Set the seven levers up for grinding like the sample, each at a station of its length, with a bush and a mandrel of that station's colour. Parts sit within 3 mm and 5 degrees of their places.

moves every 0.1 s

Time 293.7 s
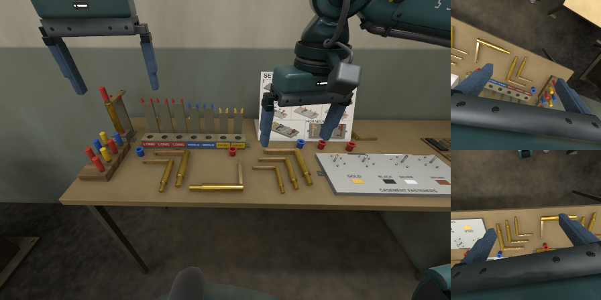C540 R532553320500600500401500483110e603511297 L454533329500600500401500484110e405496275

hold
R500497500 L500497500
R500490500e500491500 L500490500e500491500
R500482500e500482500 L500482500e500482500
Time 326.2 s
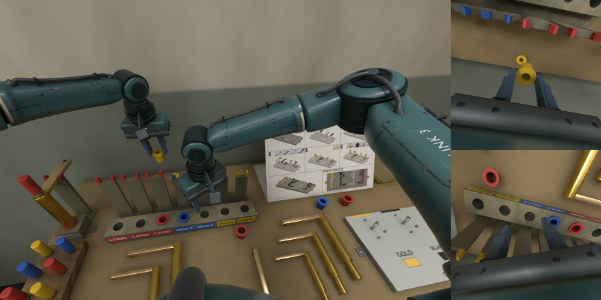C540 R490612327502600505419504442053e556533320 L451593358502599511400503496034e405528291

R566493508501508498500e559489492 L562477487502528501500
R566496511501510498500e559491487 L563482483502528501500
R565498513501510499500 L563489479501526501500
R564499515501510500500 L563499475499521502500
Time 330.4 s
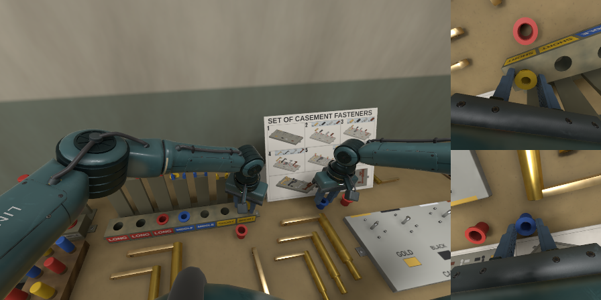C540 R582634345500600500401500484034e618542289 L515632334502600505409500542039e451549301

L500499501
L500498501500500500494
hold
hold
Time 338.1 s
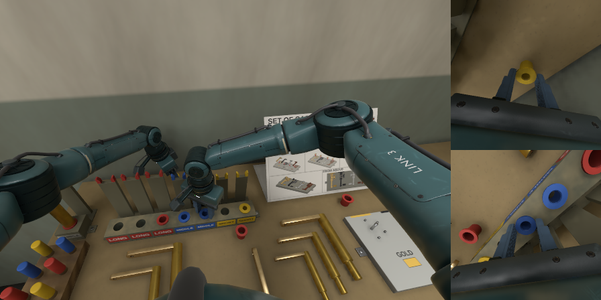C540 R483631330500600500410500543035e552546320 L451636371516598513438500578035e419559296

R500502500500478500500e498497500 L500496500
R500502500500458500500 L500491500
R500501500500449500500 L500481500
R500500500500448500500 L501470499
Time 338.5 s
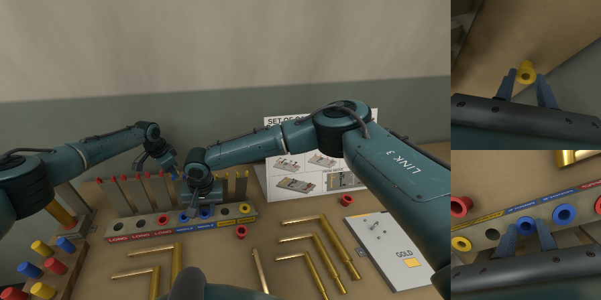C540 R483631330500600500402500483035e551546320 L451631371516598513438500578035e417557296

R500500500500447500500e499499500 L502453498e485471499
R500500500500451500500 L503440497e486464500
R500500500500469500500 L506433495e488462498
R501500500500488500514 L509433492
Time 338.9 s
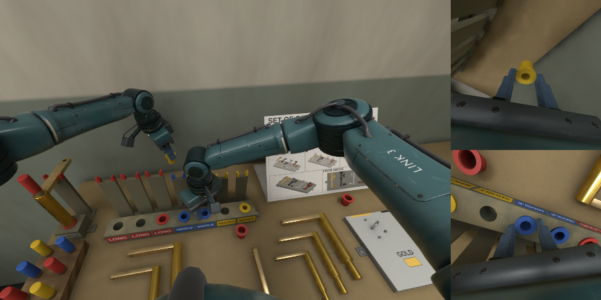C540 R483630330500600500426500432036e552545320 L453604369516598514438499578035e411542295

R501499500 L512433489499498499500
R501497500 L516435487499497499500
R500494500 L521437483499495500500e501464495
R500492500 L524441480499492500500
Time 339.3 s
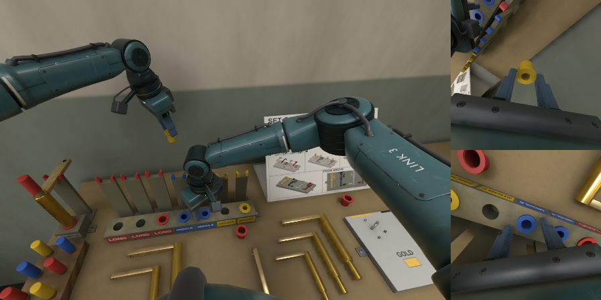C540 R483629330500600501427500432050e552545320 L460576363515598514433500574035e410528293

R501488499 L524449479499489499500
R505485498500501500491 L522460480499486499500
R517484495500503500500 L521478481500485499500
R532485491500505500500 L523496479500485500500
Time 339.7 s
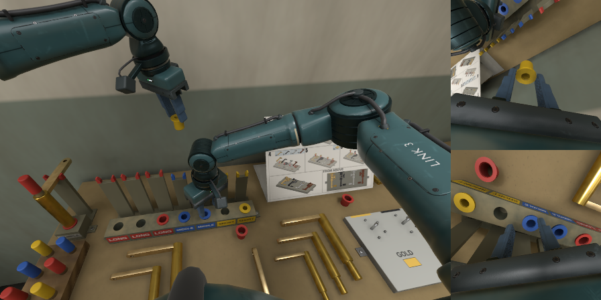C540 R487624329500600501425500433041e557541320 L469562355513598516420501561035e411518291

R548487487500506500500e546482495 L531513474500486500500e505493500
R558490483500508500500e555483490 L539525470500488500500e510496503
R562492481500510500500e558488485 L542536468500491500500
R563495481500511500500e559491479 L540544470500493500500
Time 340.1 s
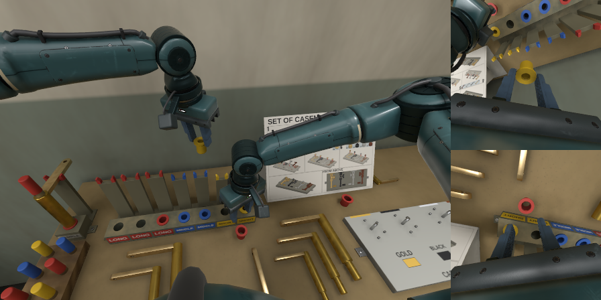C540 R513619321500600501417500444041e579535316 L486575341509598519410500544035e415517292

R563498481500512500500 L535552474
R563500480499513499500 L529558479500498500500
R562501480499514499500 L521562485
R562503480499515500500 L515564489
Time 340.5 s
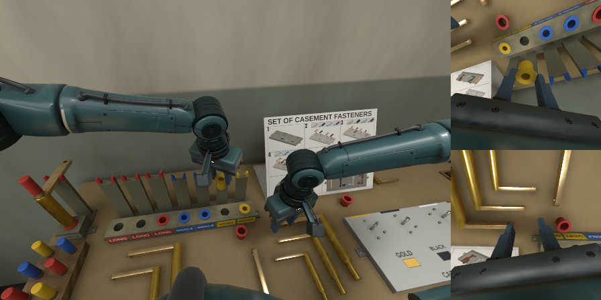C540 R540619313499600501408500462041e606534302 L497600333508598520409499542035e423526298

R561504481500514500500e555516440 L508560494e513531507
R559505482500513499500e547520434 L504551498e511525505
R552508484499511499500e534517440 L501536499e506519503
R542511488499510499500e522511452 L500522500e503512501
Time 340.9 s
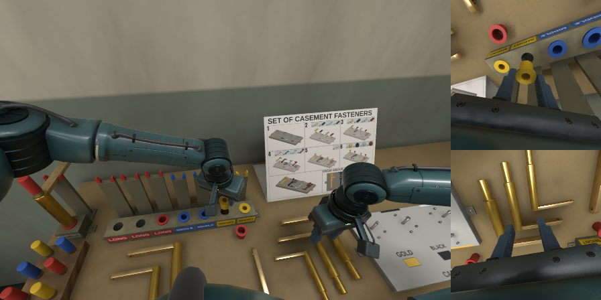C540 R562621306499600501403499478041e626541275 L499618332509598520409499542035e427537300

R526514493499507499500 L500511500
R511514497
R503512500500501499500
R501509500
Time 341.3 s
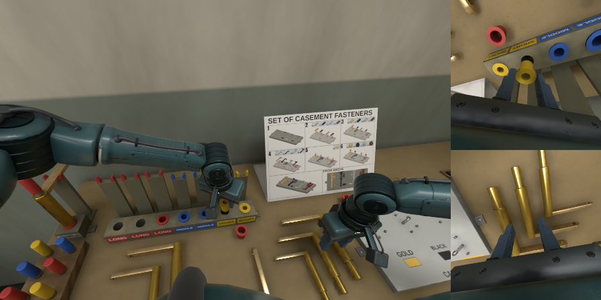C540 R569626304500600500401500484041e629542268 L499621332509598520409500542035e428538300

R500504500
hold
hold
R499504502 L499502501
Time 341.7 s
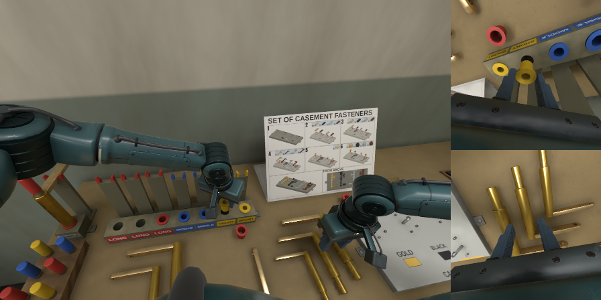C540 R569627304500600500401500484041e629543269 L499621332509598520409499542035e428538300

R498508504 L499505500499500501500
R498514504500500501500 L500508500
R498519503500499501500 L500509500
R499522501 L500510500
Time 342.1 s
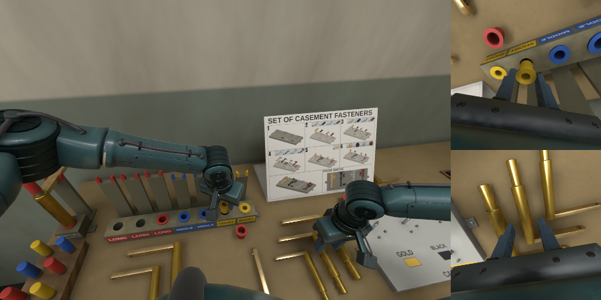C540 R568634306500600500401500483041e627543273 L499624332508598519409499542035e428540300

R500522500 L500511500
R500519500 L500507500
R500514500500500500460
R500508500
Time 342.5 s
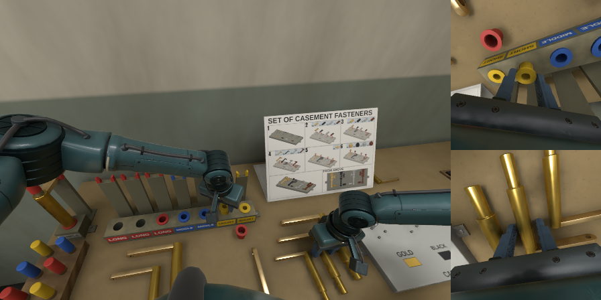C540 R568642306500600500401500483031e625545277 L499627332508598519409499542034e429542300

hold
hold
hold
L500506500
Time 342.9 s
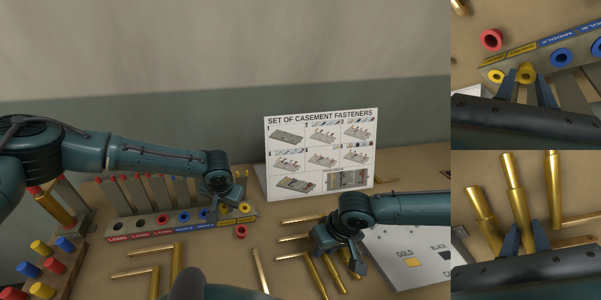C540 R568642306500600500401500484023e625546278 L499627332508598519409499542035e429542300

L500511500
L500513500
L500511500500500500510
L499507500500500500505
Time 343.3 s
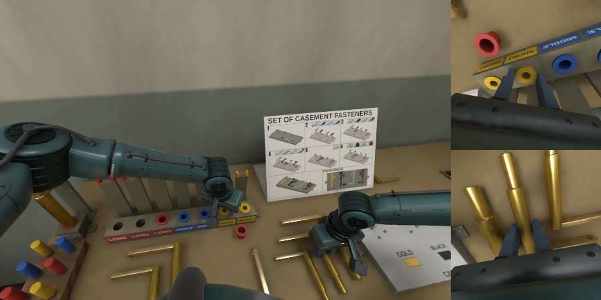C540 R568642306500600500401500483023e625546278 L499631332508598519409499542037e430545300

hold
hold
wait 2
L500500503
L501498505500500500493
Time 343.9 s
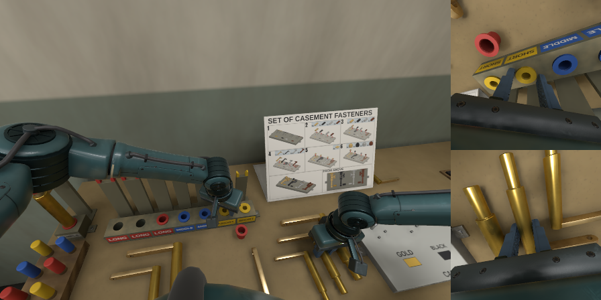C540 R568642306500600500401500483023e625546278 L499632332508598519409499542040e430546300

L502498504
hold
L500501500
L499502500501497500500
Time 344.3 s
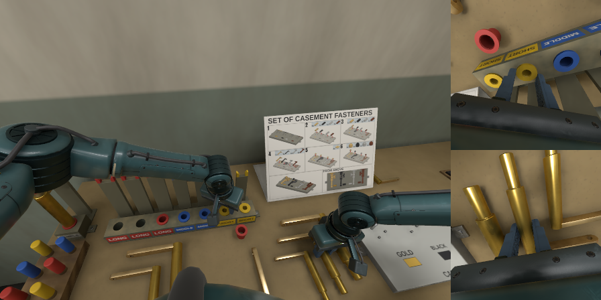C540 R568642306500600500401500483023e625546278 L500631333508598519409500542035e430546300

L499502501500484500500e506499501
L498502501500469500500
L498502500500461501500
L498502500500460500500e513503501
